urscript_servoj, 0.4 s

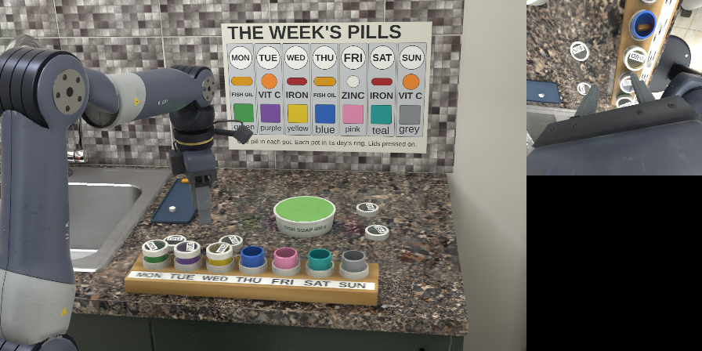R joints 16 22 78 0 80 -133, 478 -120 977, 1 -1 -100, -89 -46 0, 59. Torso joints 383. Base. Camera -657 -502 1535, 90 21 -39, 21 -98 -4
servoj([0.2780, 0.3774, 1.3646, -0.0059, 1.3897, -2.3266])
rq_move(119)
set_torso([0.383])
set_base([0.000, 0.000, 0.0000])

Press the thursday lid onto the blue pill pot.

servoj([0.1175, 0.5314, 1.2667, 0.0006, 1.3387, -2.1758])
set_base([0.000, 0.000, -0.0001])
